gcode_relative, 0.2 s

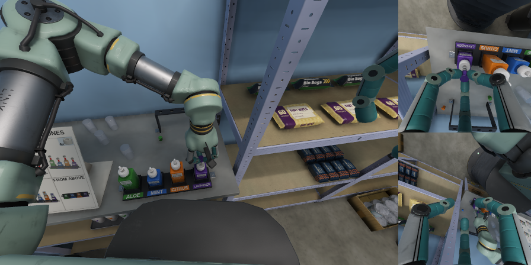R 228 -221 1314, 0 0 -100, -8 100 0, 45, tips 0 -31 147, 26 15 146, -26 15 146. L 377 6 998, 0 0 -100, -73 69 0, 11, tips 0 14 145, 13 -6 145, -11 -6 145. Base. Camera 103 1 1445, 65 2 -76, 4 -100 0

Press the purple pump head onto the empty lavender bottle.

T1 G91 G1 X0.0 Y0.0 Z0.0 A0.0 B0.0 C0.0 S45.1
T2 G91 G1 X0.8 Y0.4 Z-5.2 A-0.2 B-0.7 C-1.0 S17.9
